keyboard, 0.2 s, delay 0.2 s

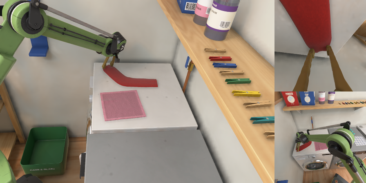R -118 819 1229, -25 91 34, -80 0 -59, 44. Camera 1690, 6 64 77, 100 -10 0

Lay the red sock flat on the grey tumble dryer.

> r1 x10
